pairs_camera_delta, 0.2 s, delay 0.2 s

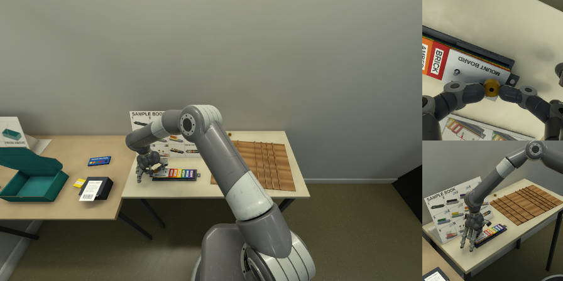R -318 174 956, 2 64 77, -95 25 -18, 17, tips 0 -22 158, 30 95 176, 0 18 160, -30 101 174. Base. Camera 895, 0 -65 -76

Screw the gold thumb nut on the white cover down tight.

position x=+0 y=+0 z=+0 rotation rx=+0.0 ry=-7.5 rz=-8.9 grip=-1 thumb thumb_x=+0 thumb_y=-1 thumb_z=+0 index index_x=+0 index_y=+0 index_z=+0 middle middle_x=+0 middle_y=+1 middle_z=+0 ring ring_x=+0 ring_y=+0 ring_z=+0 | base forward=+0 left=+0 turn_left=+0.0
